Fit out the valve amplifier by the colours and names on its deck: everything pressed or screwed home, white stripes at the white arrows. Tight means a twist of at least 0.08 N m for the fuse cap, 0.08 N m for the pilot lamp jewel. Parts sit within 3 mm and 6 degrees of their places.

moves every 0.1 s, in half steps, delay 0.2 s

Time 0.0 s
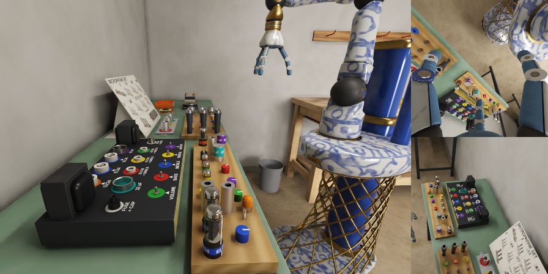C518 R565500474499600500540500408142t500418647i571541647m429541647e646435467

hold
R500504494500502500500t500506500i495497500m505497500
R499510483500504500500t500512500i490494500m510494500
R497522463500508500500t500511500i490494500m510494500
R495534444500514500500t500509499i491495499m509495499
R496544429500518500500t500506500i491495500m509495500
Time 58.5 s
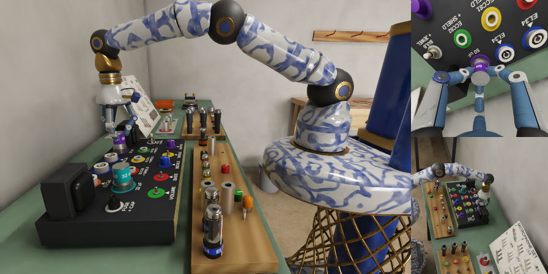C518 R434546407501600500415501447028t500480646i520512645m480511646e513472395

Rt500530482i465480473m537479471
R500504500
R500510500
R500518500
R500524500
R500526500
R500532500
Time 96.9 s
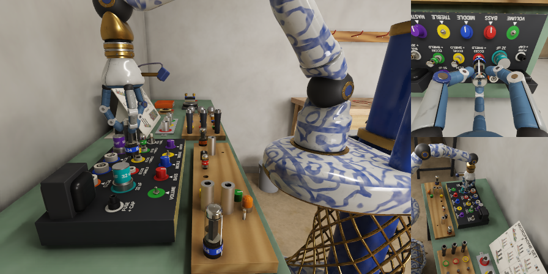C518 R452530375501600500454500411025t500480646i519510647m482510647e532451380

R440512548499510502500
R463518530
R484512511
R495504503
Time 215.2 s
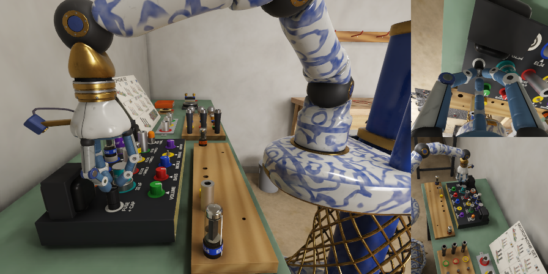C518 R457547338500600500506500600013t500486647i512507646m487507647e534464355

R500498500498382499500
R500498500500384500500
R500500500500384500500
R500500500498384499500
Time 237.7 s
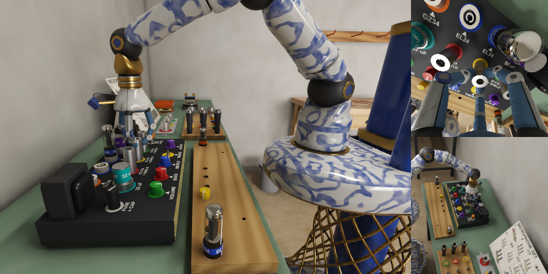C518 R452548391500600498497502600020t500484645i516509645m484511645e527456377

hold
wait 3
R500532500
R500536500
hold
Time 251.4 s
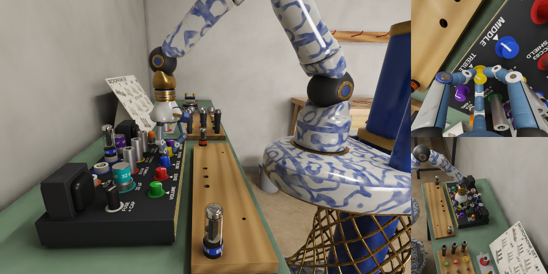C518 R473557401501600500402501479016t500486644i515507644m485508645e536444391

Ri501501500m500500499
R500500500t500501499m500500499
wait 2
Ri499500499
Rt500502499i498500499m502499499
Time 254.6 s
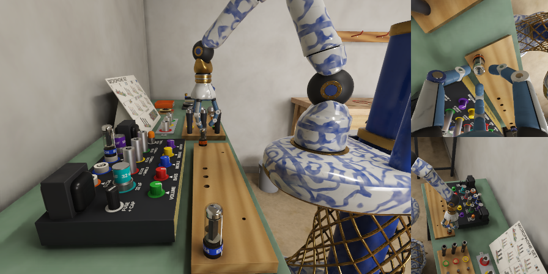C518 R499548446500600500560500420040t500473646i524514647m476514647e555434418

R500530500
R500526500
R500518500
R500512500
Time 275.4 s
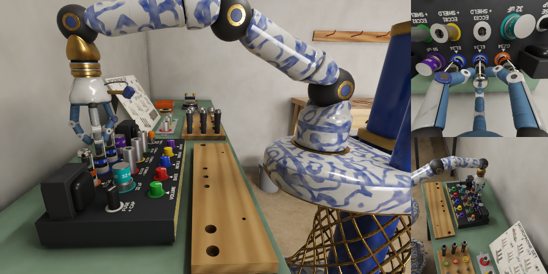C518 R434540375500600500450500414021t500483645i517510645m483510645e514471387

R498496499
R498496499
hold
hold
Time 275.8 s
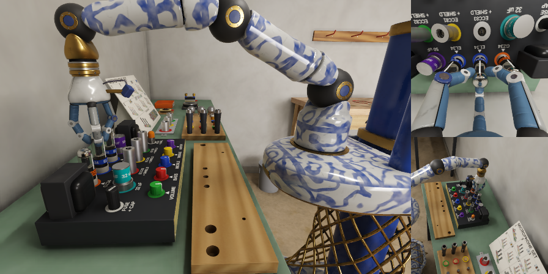C518 R434539375501600500450501414022t500482646i517510646m483510645e514471387

Rt500513494i483490491m516491492
Rt500501500i499500500m501500500
Rt500499500i501500500m499500500
Rt500499500i501501500m499501500
Rt500499499i501501499m499501499
Rt500499499i501501499m499501499
Rt500499499
hold
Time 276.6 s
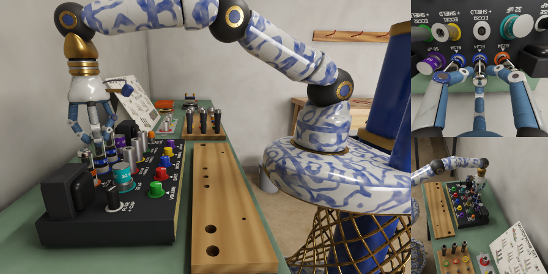C518 R434539374501600500450500413028t500479646i520511646m481511645e514471387

hold
Rt500499500
Rt500498501m499500501
Ri501501501m499501501
hold
R499490502t500493500i506504500m494503500
R499474502i505503500
R502452501m495503500
R506432500
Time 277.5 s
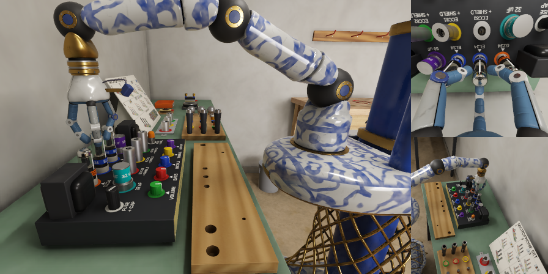C518 R434538375501600500450501413038t500473647i523513646m477513646e514471387

R523434499
R552456502e552422494
R585480503
R614492506
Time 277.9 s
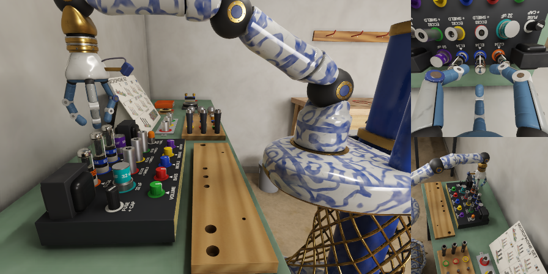C518 R436526375501600500450500413044t500470646i526515646m474515646e516467388

R628496506
R635500506
R633500504
R633500504
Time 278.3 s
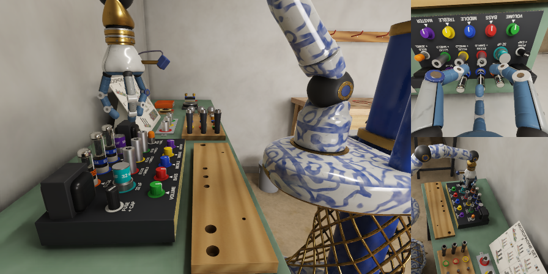C518 R458523375500600500450500413045t500470646i526515646m473515646e537444388

R631500505
R629500504
R625500503
R621500504501500498500
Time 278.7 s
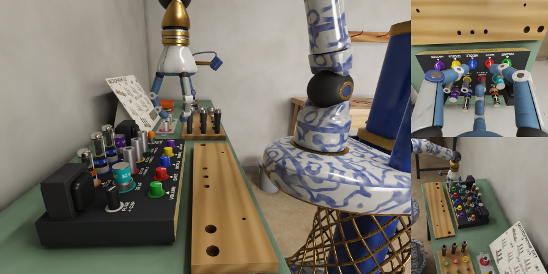C518 R491523377499600500450499414045t500470646i526515646m473515646e568428395

R599500505
R566500503
R535500501
R513500500
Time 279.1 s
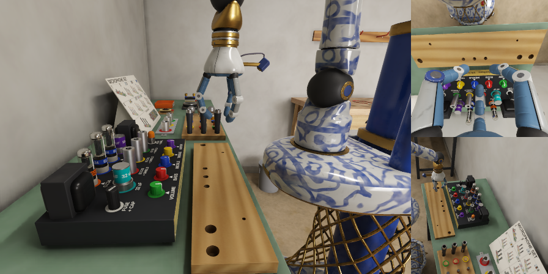C518 R514523378499600500450499414045t500470646i526515646m473515646e586426402

hold
hold
hold
hold
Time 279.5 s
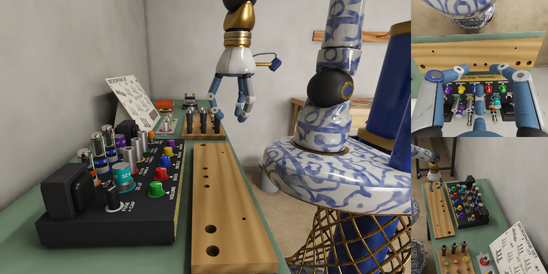C518 R517523378500600500450500414045t500470646i526515646m473515646e587426402

hold
hold
hold
hold
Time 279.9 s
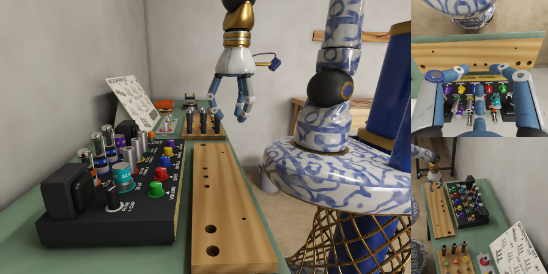C518 R517523378500600500450500414045t500470646i526515646m473515646e587426402

hold
hold
hold
hold
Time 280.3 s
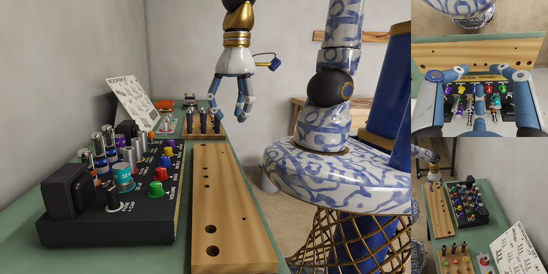C518 R517523378500600500450500414045t500470646i526515646m473515646e587426402

done
